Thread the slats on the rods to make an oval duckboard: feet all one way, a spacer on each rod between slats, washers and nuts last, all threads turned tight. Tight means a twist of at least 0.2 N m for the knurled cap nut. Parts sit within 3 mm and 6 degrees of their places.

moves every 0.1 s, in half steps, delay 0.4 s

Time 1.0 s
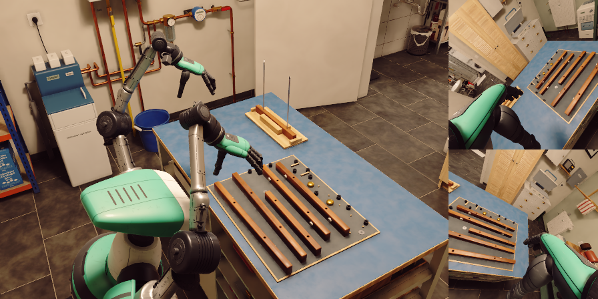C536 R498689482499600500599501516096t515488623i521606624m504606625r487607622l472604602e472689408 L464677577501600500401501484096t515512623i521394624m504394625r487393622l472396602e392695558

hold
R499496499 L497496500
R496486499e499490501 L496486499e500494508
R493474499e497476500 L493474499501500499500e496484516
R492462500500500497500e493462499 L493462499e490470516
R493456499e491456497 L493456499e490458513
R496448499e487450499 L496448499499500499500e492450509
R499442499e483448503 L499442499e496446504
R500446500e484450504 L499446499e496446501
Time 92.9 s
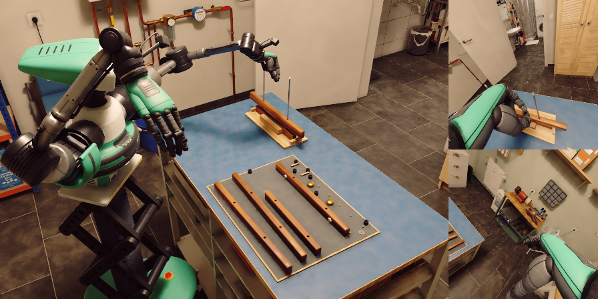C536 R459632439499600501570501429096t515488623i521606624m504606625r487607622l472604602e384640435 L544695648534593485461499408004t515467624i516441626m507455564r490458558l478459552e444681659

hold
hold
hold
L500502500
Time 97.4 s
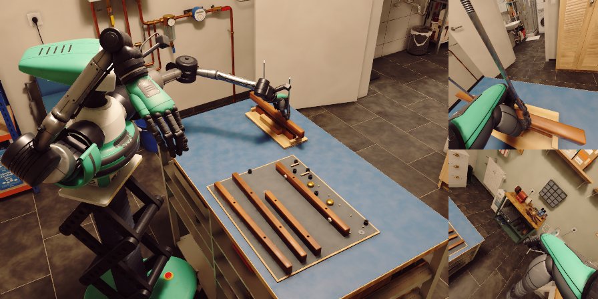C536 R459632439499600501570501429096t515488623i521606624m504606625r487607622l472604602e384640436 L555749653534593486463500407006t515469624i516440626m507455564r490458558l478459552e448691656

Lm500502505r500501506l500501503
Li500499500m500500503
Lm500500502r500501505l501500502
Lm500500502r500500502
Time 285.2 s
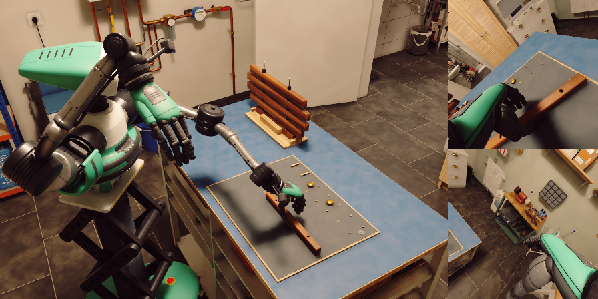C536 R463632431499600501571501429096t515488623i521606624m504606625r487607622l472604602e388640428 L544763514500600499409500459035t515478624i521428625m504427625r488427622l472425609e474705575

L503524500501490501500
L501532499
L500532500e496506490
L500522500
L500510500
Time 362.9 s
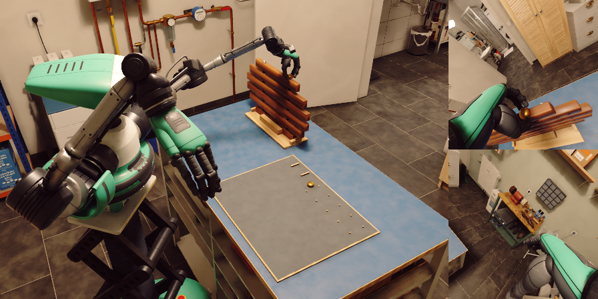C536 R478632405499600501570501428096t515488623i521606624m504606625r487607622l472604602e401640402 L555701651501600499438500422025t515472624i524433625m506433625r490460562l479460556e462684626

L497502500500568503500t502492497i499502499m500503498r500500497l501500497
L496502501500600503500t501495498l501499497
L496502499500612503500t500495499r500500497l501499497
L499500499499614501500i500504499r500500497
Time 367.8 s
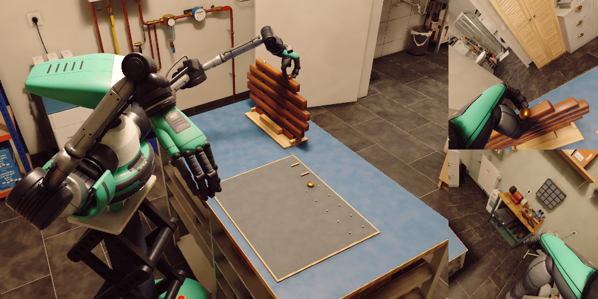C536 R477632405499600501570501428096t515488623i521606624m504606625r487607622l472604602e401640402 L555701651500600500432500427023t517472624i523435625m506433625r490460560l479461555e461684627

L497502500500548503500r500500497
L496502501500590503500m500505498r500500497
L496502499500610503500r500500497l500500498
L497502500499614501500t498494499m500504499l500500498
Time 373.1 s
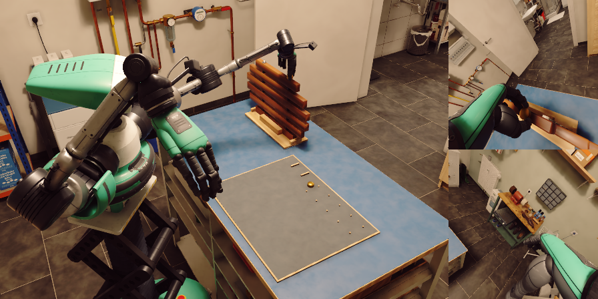C536 R478632405499600501570501428096t515488623i521606624m504606625r487607622l472604602e402640402 L555701651500600500468500405020t516470624i523435625m506435625r490460565l479461559e466685623

L503500503500612500500t499493498r500500497l500500498
L503498506500610500500l500500498e539494477
L503498503499582499500t499497499i500501499m500502499r500500499l500500499
Lt500499500i500499500m500499500r500500501l500500501
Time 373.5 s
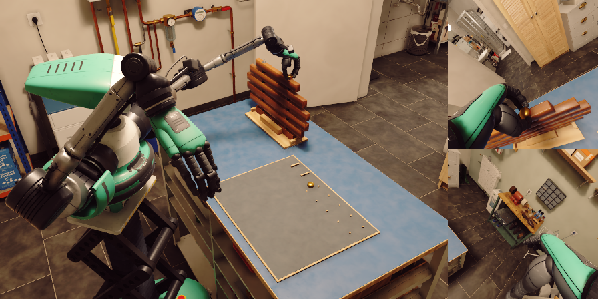C536 R477632405499600501570501428096t515488623i521606624m504606625r487607622l472604602e401640402 L555700651499600500410499457019t516469624i523435625m506435625r490460561l479460555e456684630

L499500499499480499500t500501500
L497502497499430499500t500501500i500498500m500498500
L499502496499402499500t500502500i500497500m500498500
L500500494499392499500i500499500
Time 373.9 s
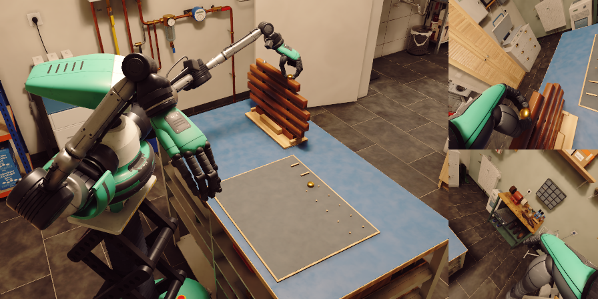C536 R478632405499600501570501428096t515488623i521606624m504606625r487607622l472604602e401640402 L555701651499600500402500521020t516470624i524435625m506435625r490460559l479460553e463682626

L503498497499388499500r500500501
L504500499500386497500t500501500
L504498501501386499500t499497500i500503500m500505500r500500506l500501505
L501496501500386500500
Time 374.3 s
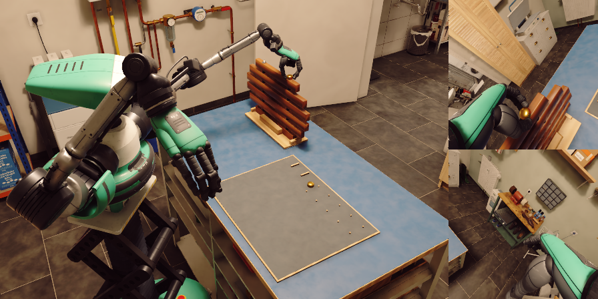C536 R477632406499600501570501428096t515488623i521606624m504606625r487607622l472604602e401640402 L555701651500600499404500471024t516472624i524433625m506432625r490460560l478460555e455683630

L500494500500410500500i500503500m500505500
L500496497i500499500m500500499
L499500499501514501500t502493498i500501500m500502499r500500499l501499499
L497502500500568503500t502489497i499503499m500504498r500500497l501499497e442498547
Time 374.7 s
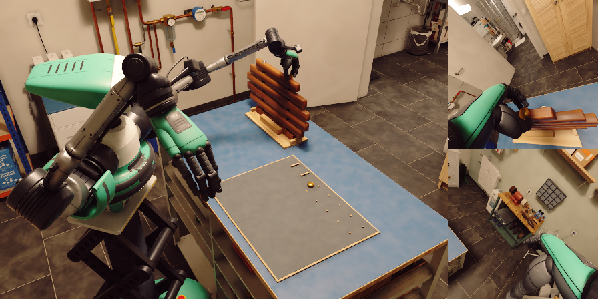C536 R478632405499600501570501428096t515488623i521606624m504606625r487607622l472604602e401640402 L555701651501600499455500411022t515471624i524435625m506434625r490460564l478461557e467686622

L497502500500600503500t502491497m500505498
L496502499500612503500t500492498i499505499m500506498r500500497l501500497
L499502499499614501500m500505499r500500497
L501502499499614501500t499492498r500500497l500500498
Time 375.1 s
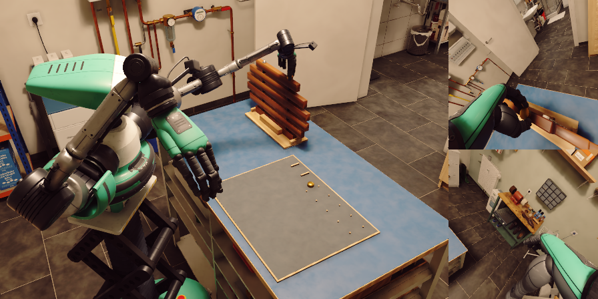C536 R478632405499600501570501428096t515488623i521606624m504606625r487607622l472604602e402640402 L556701651501600500471500404020t515469624i524434625m506434625r490460566l479461559e467685623

L503500500499614501500m500504499r500500497l500500498
L503500503500610500500
L503500503499588499500t500495499i500502499m500502499r500500499
L501500499499546499500t500499500i500501500m500501500r500500501l500500501
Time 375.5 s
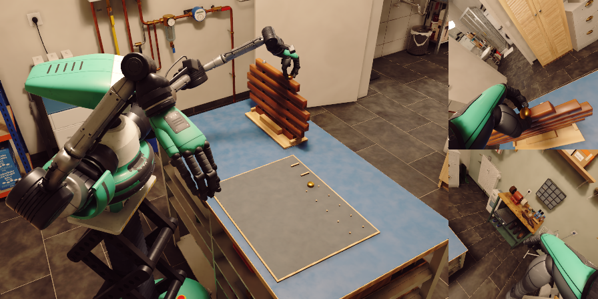C536 R477632405499600501570501428096t515488623i521606624m504606625r487607622l472604602e401640402 L555701651499600500412499453019t516469624i523435625m506436625r490460562l479461555e456683630

L500500497500494500500t500501500i500499500m500499500
L499502499500440500500t500501500i500498500m500498500
L499502499500406500500t500501500i500497500m500497500
L499502496500392497500i500498500
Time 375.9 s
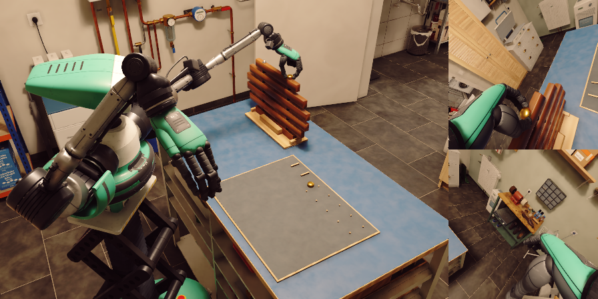C536 R478632405499600501570501428096t515488623i521606624m504606625r487607622l472604602e402640402 L555701652500600499402500519019t516470624i523435625m506436625r490460560l479461554e463683625

L501500496500388497500
L504498499500386497500e537506480
L504496501499386499500t499497500i500503500m500504500r500500505l500500505
L503494503500386497500i500504500m500505500
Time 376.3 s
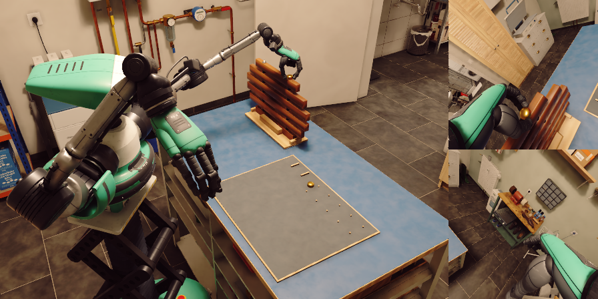C536 R477632405499600501570501428096t515488623i521606624m504606625r487607622l472604602e401640402 L555701651499600500403499475024t516472624i523433625m506433625r490460561l479461555e456684630

L501496499500404500500
L500496497501446501500t501497499i500499500m500501499
L499498499501500501500t502492498i500500499m500502499r500499499l500500499
L497502500500558503500t502489497i499503499m500505498r500500497l501500497
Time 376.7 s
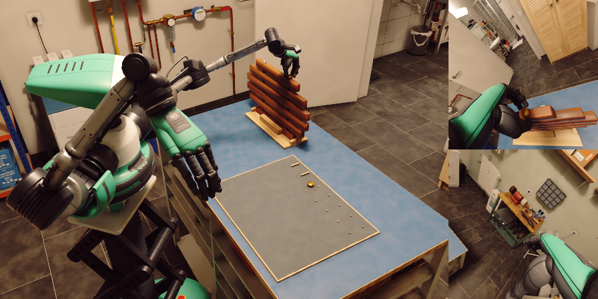C536 R478632405499600501570501428096t515488623i521606624m504606625r487607622l472604602e401640402 L555701652501600499451500413022t515471625i523434625m506434625r490460563l479461557e466685623

L496502499500596503500t501491498
L496502499500612503500m500506498r500500497l501499497
L499502499499614501500i500504499r500500497
L500502500499614501500m500505498l500500498
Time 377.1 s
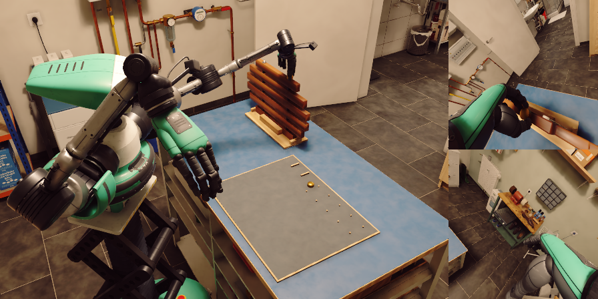C536 R478632405499600501570501428096t515488623i521606624m504606625r487607622l472604602e402640402 L556701651500600500474500403020t515469624i524435625m506434625r490460565l478461559e468685622

L503502500499614501500t499492498r500500497l500500498
L503500503500612500500
L503498503499596499500r500499497l500499498
L503498500499556499500
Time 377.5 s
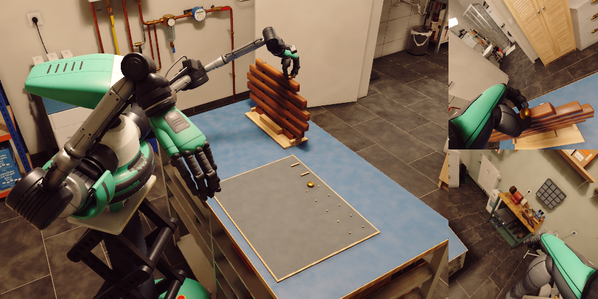C536 R477632405499600501570501428096t515488623i521606624m504606625r487607622l472604602e401640402 L555701651499600500414499449018t516469624i524435625m506435625r491460561l479460555e456684630

L501500499500520500500t498492498l500499498
Li499502500r499499499
hold
hold
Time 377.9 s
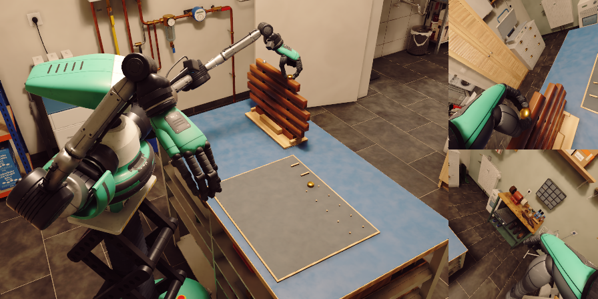C536 R477632405499600501570501428096t515488623i521606624m504606625r487607622l472604602e401640402 L555701651500600499402500519018t516469624i524436625m506436625r491460558l479459553e464684625

Lr500499499
hold
Lt499494498m500503499
L499500499500498500500t500499500i500501500m500501500r500501500
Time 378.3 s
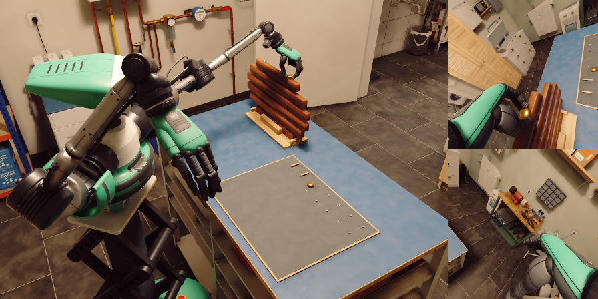C536 R477632405499600501570501428096t515488623i521606624m504606625r487607622l472604602e401640402 L555701651499600500403499522019t516469624i523436625m506435625r490459557l478459552e464684625

L500500500500484500500t500501500i500499500m500499500e480496514
L500502500499446499500t500501500i500498500m500498500
L500502497499412499500t500501500i500497500m500497500
L499502496499394499500t500502500i500497500m500497500
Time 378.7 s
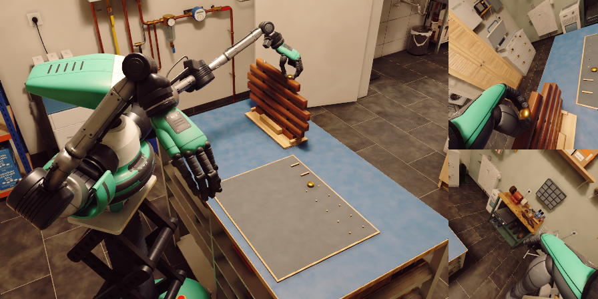C536 R477632405499600501570501428096t515488623i521606624m504606625r487607622l472604602e401640402 L555701651499600500402499522019t516470624i523436625m506435625r490458556l478459551e464684625

L500500497499388499500i500497500m500499500
L501498499500388497500t500503500i500499500r500500503l500501501
L504496499500386497500t500496500i500503500m500503500r500501510l501502508
L504496501500386497500i500504500m500504500
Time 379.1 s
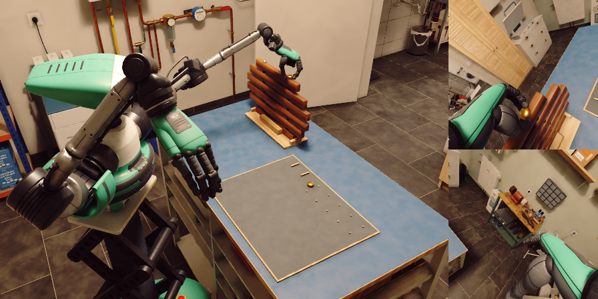C536 R477632405499600501570501428096t515488623i521606624m504606625r487607622l472604602e401640402 L555701651499600500402499479023t515472625i523434625m506433625r490459556l478459551e455683630

L501496501500396500500i500504500m500504500
L499496499500438500500t500498499i500499500m501500500
L500498497501488501500t501493498i500501500m500502499r500500499l500500499
L497502500500548503500t501490497i500503499m500504498r500500497l500500497
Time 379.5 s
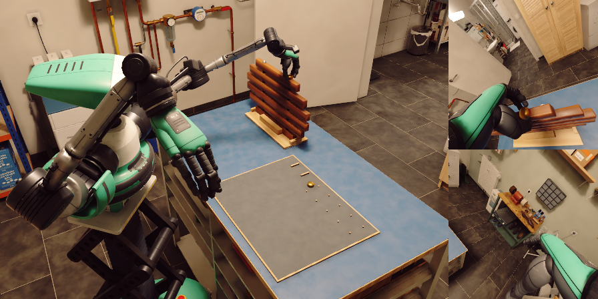C536 R477632405499600501570501428096t515488623i521606624m504606625r487607622l472604602e401640402 L555701651501600499448500415023t515472625i523434625m506434625r490460563l479461556e465686624

L497502500500590503500t501494498i500503499m500504498
L496502499500610503500t500497499i500502499r500500497l500500497
L499502499500614503500t499496499r500500497
L500502500499614501500t499494499r500500497l501499498
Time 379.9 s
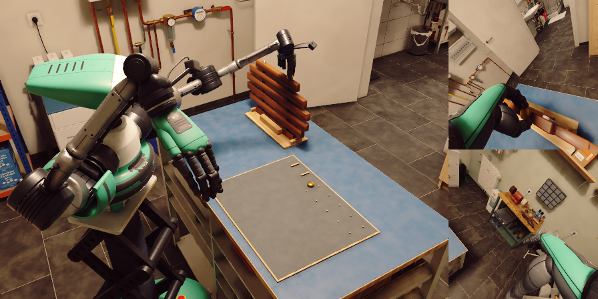C536 R478632405499600501570501428096t515488623i521606624m504606625r487607622l472604602e401640402 L556701651501600500477500403020t515469624i524435625m506434625r490460566l479461559e469686621

L500500500499614501500i499502500m500504499r500500497l501499498
L501498501500612500500t499492498r500500497l500499498e520496491
L503498503499602499500t499494498
L501498501499562499500t500498500i500501500m500501500r500500501l500500501
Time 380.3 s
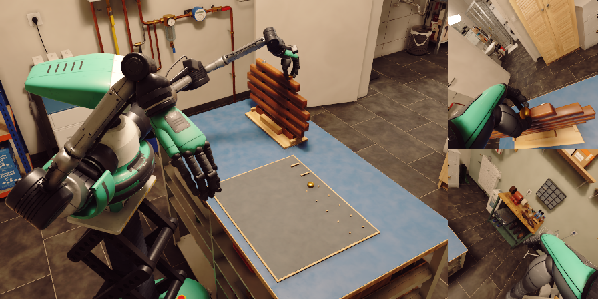C536 R477632406499600501570501428096t515488623i521606624m504606625r487607622l472604602e401640402 L555701651499600500416499446019t516469624i524436625m506435625r490460561l479461555e456684630

L501500499500516500500t500501500i501500500m500500499
L499500499500460500500t500501500i501498500m500498500
L497502497499416499500t500502500i500497500m500498500
L497502497499394499500i500499500
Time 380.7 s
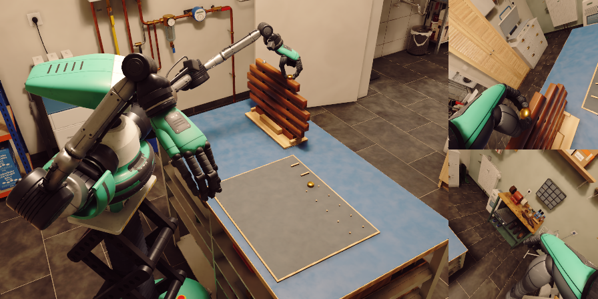C536 R477632405499600501570501428096t515488623i521606624m504606625r487607622l472604602e401640402 L555701651500600499402500517019t516469624i523436625m506434625r490460559l479459553e463683626

L500500497499390499500
L504498499500388497500m500501500
L506496500500386497500t499498500i500501500r500500506l500501505e555512467
L503496500499386499500t499497500i500504500m500504500
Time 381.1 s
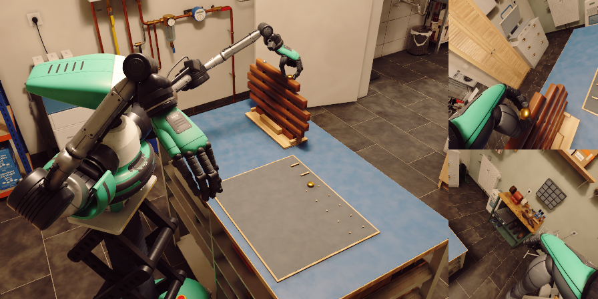C536 R477632405499600501570501428096t515488623i521606624m504606625r487607622l472604602e401640402 L555701651500600500402499482023t516471624i524434625m506433625r490460560l479460554e455684630

L501494501500390500500m500504500l500501504
L500496497501428501500t500499500i499500500m500501500
L500498497501478501500t501495499i499500500r500500499
L497502500501538501500t501491497i499502499m500503498r500500497l500500497
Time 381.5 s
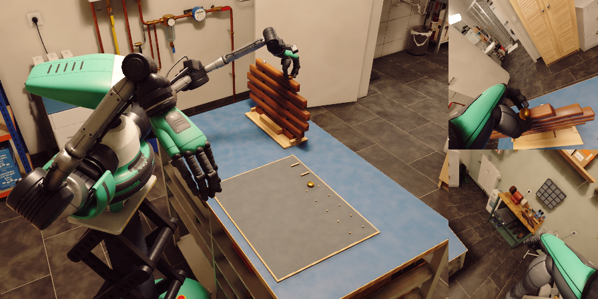C536 R478632405499600501570501428096t515488623i521606624m504606625r487607622l472604602e401640402 L555701651501600499444500417022t516471624i524435625m506433625r491460564l479460557e465686625

L496502501500584503500t501493498l501500497
L494502500500608503500r500500497
L497500500500614503500t499494498i500503499r500500497l501499498
L499500499499614501500t498493498m500503499l500500498
